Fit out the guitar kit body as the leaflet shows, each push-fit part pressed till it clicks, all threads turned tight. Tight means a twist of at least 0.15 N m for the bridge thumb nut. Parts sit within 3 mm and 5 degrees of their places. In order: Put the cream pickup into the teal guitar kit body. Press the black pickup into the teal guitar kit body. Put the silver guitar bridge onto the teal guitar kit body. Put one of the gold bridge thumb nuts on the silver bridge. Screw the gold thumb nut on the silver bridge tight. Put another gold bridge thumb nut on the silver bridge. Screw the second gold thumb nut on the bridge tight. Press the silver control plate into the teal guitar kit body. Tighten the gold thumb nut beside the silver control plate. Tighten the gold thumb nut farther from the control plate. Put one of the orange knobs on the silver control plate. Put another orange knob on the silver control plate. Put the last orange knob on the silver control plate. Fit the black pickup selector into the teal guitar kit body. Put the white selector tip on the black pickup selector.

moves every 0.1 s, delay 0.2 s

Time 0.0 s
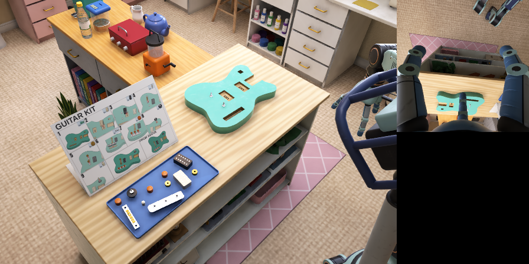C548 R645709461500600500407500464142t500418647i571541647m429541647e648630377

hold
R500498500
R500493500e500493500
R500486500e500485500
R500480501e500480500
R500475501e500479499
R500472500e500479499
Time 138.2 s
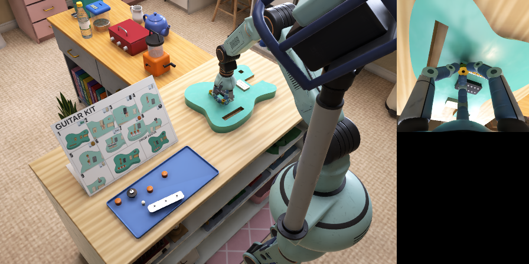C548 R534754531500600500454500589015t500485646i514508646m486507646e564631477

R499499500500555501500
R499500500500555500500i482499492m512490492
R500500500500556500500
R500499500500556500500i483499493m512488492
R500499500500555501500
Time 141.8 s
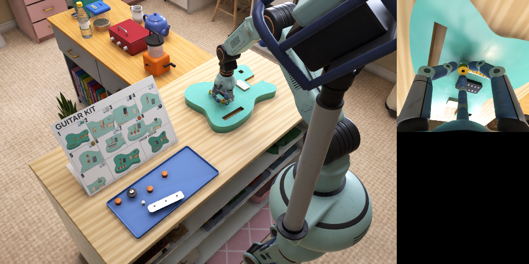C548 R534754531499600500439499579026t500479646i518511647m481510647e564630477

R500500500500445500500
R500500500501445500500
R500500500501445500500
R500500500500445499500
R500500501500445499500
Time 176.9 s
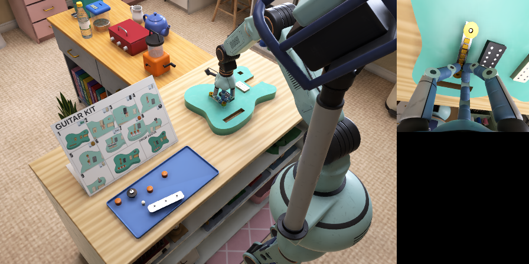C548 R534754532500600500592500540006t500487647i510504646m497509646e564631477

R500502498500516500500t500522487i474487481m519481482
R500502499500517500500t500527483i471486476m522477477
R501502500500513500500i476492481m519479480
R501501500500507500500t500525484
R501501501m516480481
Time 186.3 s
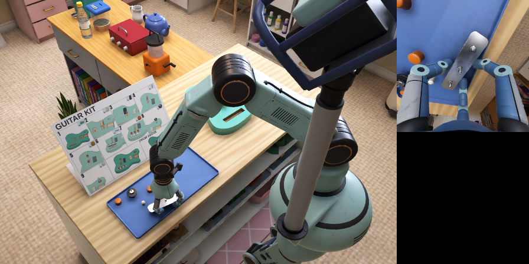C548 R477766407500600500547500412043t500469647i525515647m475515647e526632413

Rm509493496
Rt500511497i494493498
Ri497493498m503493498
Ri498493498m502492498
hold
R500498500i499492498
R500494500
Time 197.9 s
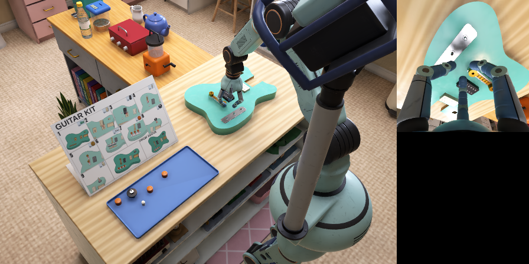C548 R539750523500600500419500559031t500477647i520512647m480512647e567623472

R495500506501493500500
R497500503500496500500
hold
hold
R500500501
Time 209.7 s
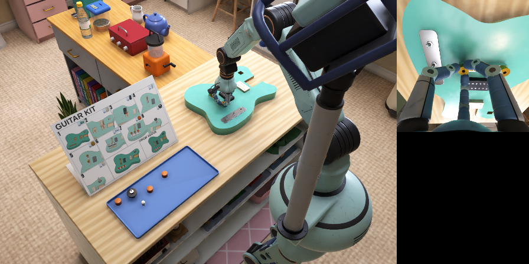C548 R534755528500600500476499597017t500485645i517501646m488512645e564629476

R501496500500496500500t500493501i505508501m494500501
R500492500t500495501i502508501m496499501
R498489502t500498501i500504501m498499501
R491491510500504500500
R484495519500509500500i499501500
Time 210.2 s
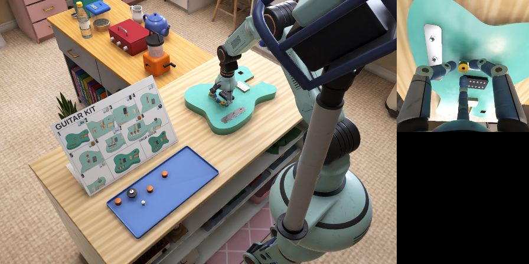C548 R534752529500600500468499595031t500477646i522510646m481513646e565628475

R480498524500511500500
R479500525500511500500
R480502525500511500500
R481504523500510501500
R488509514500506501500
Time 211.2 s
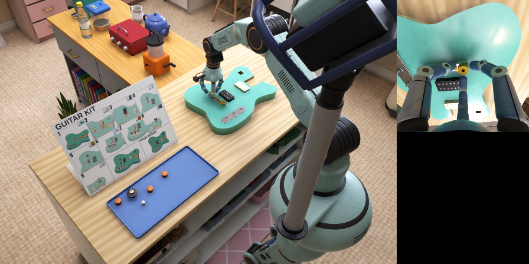C548 R521755544499600500492500600031t500477647i520512646m480512646e558643483

R500500500
hold
hold
hold
R499499499
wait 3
Rt500505500i496498500m504497500
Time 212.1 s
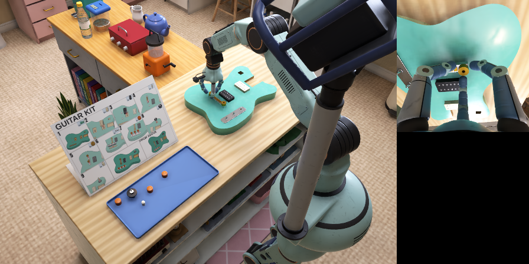C548 R521755544499600500492500600031t500477647i520512646m480512646e558643483

hold
Rt500505500i496498500
Rt500505500i496498500m504497500
Rt500505500i496498500m504498500
Rt500505500i496497500m502499500
Rt500504498i495497497m506497497
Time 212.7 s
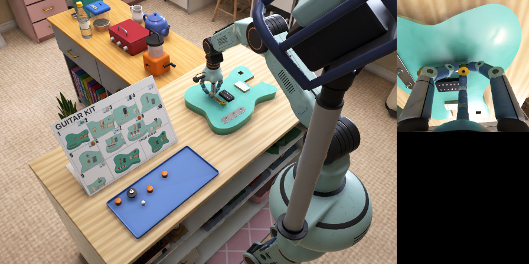C548 R521755544499600500492500600019t500484647i516510647m484509647e558643483

Rt500513492i483490489m518490489
Rt500522487i473484480m528484480
Rt500524485i470482477m530483477
Ri471483478
Rt500523486i472482478m530486478
hold
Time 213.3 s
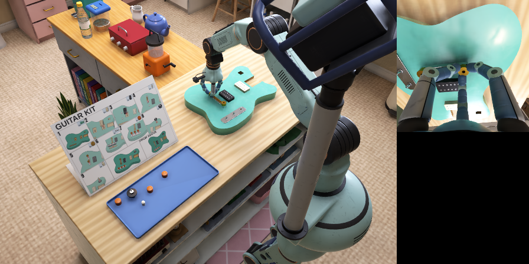C548 R521755544499600500492500600014t500486646i513509646m486506646e558643483

hold
hold
Rm531488478
R500498501
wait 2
R500498501500508500500
R500498501500515500500i473481479m531489479
R500498501500518500500
R499498500501519500500i471483478
R499499501501518500500
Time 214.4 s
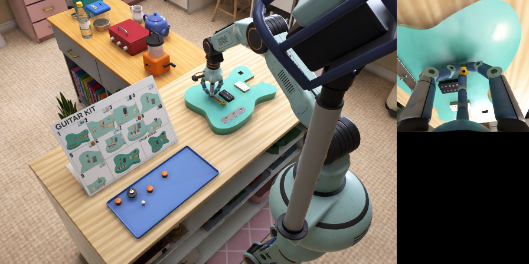C548 R521755544499600500507500600014t500486646i515507646m488507645e558643483

R499499501500517500500i468486478m527486480
R498498501500516500500
R498498502500515500500i466489478m524484481
R498498502500510500500i465490477m523482481
hold
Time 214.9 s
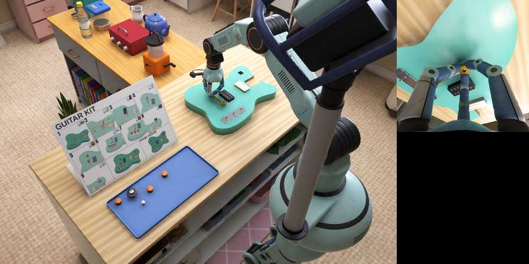C548 R521755544500600500537500593014t500486646i518504646m491510645e558643483

Ri465491477m522480481
Ri464492477
R499499502501502500500
R499499501501506500500t501523486m522479481
R499498501500511500500t501523486i464493477m522478480
R500499501500514500500
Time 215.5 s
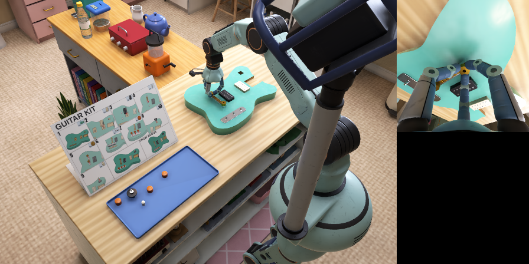C548 R521755544500600500544500590014t500486646i517504646m490511645e558643483

R501499501500514500500t501522486i466495478m523476478
R501499500500513500500t501522486i466497478m523475478
R501499500500512501500
Rt501522486i465499478m522472478
R502498501500503500500t501522487m521471478
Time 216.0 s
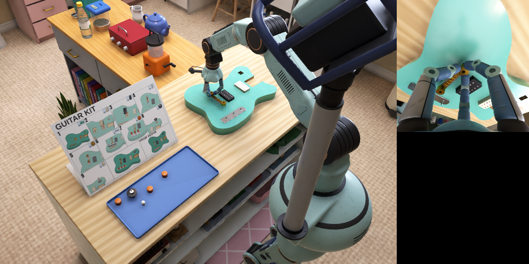C548 R520755544500600500563500578013t500487645i515502645m490512646e558643483

Rt501522487i464500478m520470478
Rt501522487i464501478
R502499500500499500500t501517491i471499484m519477483
R502498500500493500500t500506497i491499496m507492496
R502498500500486500500t500499500i501500500m500501500
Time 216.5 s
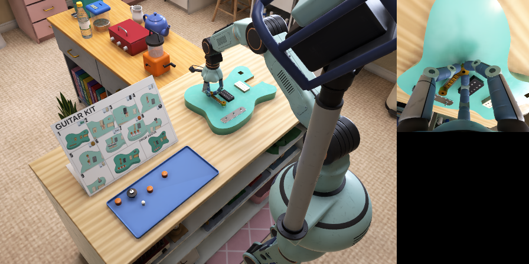C548 R520755544500600500567500574013t500487645i515502645m489512646e558643483

R501498500501483500500t500497500i503502500m498502500
R501498500501482500500t500496500i503503500m496503500
R501497500500483500500t500492500i505507500m492502500
R500495500500486500500t500491500i504508501m492500500
R499485498500492500500t500495500i502506501m494499500
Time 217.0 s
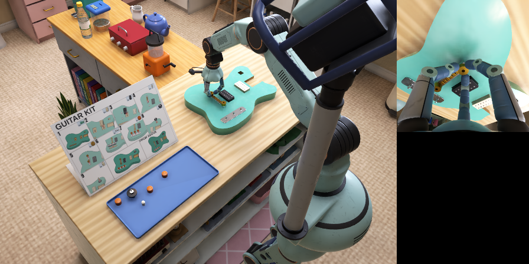C548 R521754544499600501548500588020t500483646i518504646m487514646e558643483

R498476492m497498500
R494479476500502500500i500502500
R490487460500504500500
R487495452499505500500
R487500450499505500500
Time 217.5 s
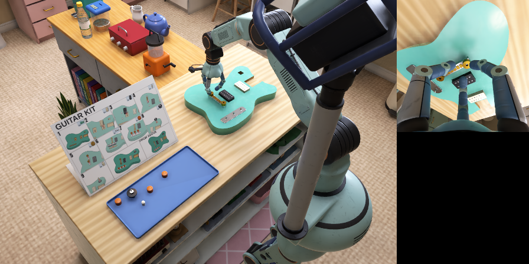C548 R520746540499600501537500593033t500475646i521511647m479513646e559636478

R487502450499505499500
R486502449499505500500
R485502451499505500500
R483502450499505500500
R482502451500505500500
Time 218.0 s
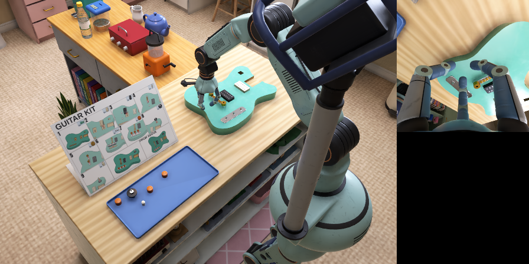C548 R513746513500600501545500589033t500475646i521512646m479512646e555624465

R481502452500505500500
R479502453499505500500
R477502454499505500500
R475502454499505500500
R474503455499505500500
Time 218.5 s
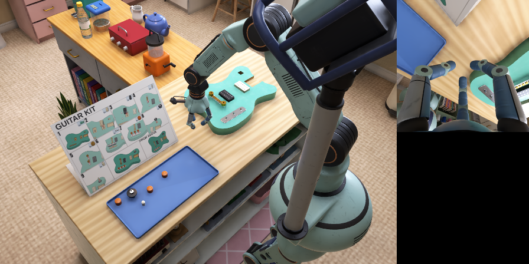C548 R503747486500600501553499585033t500475646i521512646m479512646e550620452

R473503457499505500500
R471502458499505501500
R471502457499505501500
R471503458499505500500
R471506458500504500500
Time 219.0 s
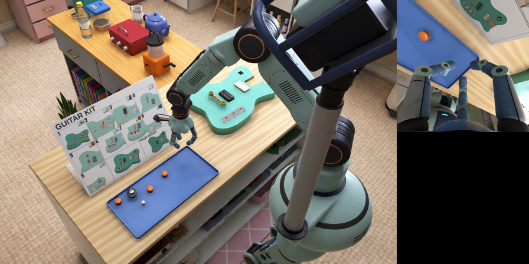C548 R488748462500600500561500579033t500475646i521512646m479512646e542621441

R473510462500504500500
R482514474499503501500
R492516488
R498513497
R500507500
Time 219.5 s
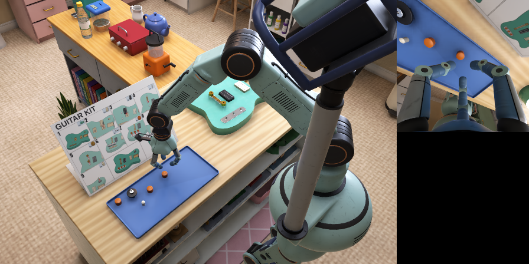C548 R474753441501600500567499574033t500475646i521512646m479512646e532627431

R500503500500500500500
hold
hold
R500500501
hold
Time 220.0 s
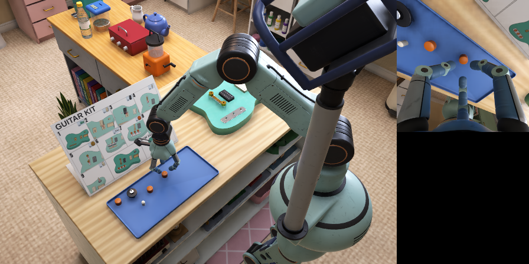C548 R474756440500600500567500574033t500475646i521512646m479512646e530629431

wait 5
R500501499
hold
R500500500
hold
R500501500
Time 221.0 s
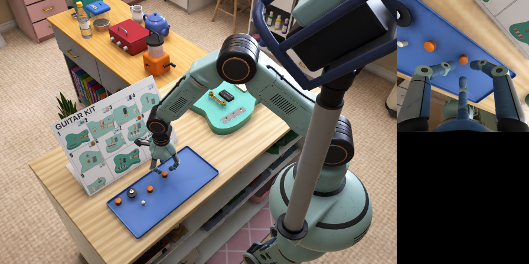C548 R474757441500600500567500574033t500475646i521512646m479512646e530629431

R499510500
R498519500500501500500
R499523500
R499521500
R500515500
R500508500
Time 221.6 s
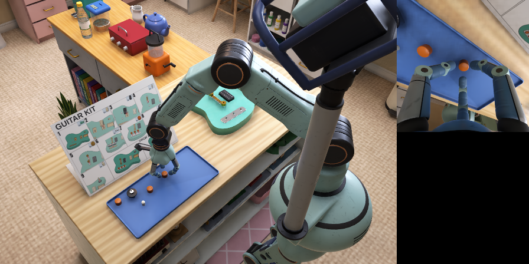C548 R473765440500600500568500573033t500475646i521512646m479512646e527634431

R501503500
hold
R500500500
hold
Rt500504500i496498500m504498500
hold
Rt500504500i496498500m504498500
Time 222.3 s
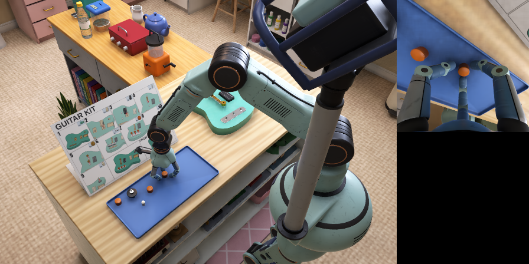C548 R473768440500600500568500573033t500475646i521512646m479512646e525636432

Rt500504500i496498500m504498500
Rt500504500i496498500m504498500
Rt500504500i496498500m504497500
Rt500502500i500499500m500499500
Rt500502499i496497498m504497498
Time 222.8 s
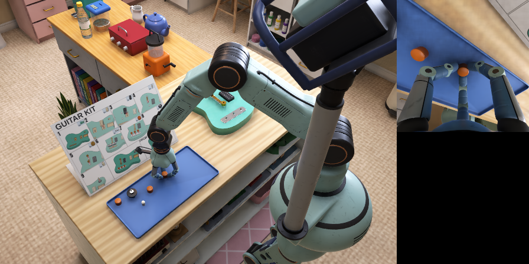C548 R473768440500600500568500573021t500482646i516509647m484510647e525636432

Rt500505497i491495495m508495495
Rt500506497m509495495
Ri492496496m508496496
hold
hold
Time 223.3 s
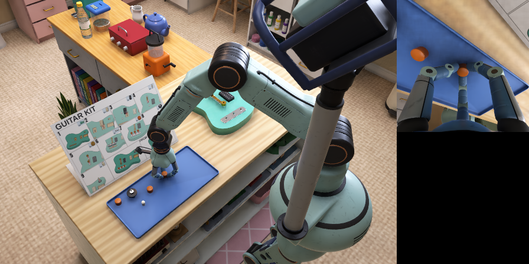C548 R473768440500600500568500573018t500483646i515508646m485508646e525636432

R500496500
R500491500
R500481500
R501471501
R508463508500499500500
R516462517500498500500
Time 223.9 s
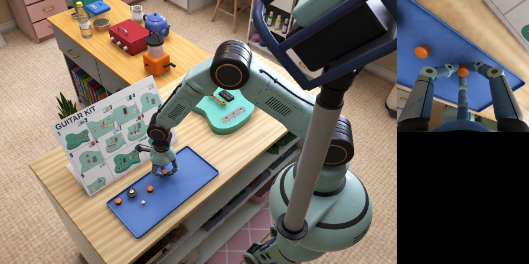C548 R473764440500600500568500573018t500483646i515508646m485508646e527634431

R527474528500496500500
R535489535500495499500
R537496538500495499500
R537498538500495499500
R538498538500495500500
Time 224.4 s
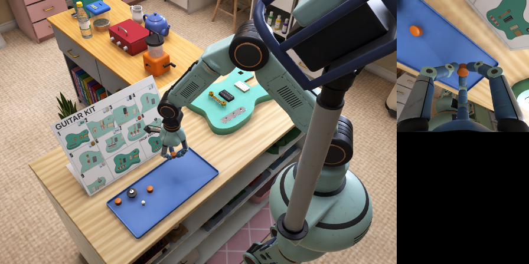C548 R484749452499600500564500577018t500483646i515508646m485508646e539621436

R539497539501495500500
R539497539501494499500
R538497539500494499500
R538498539500495499500
R538497538501495499500
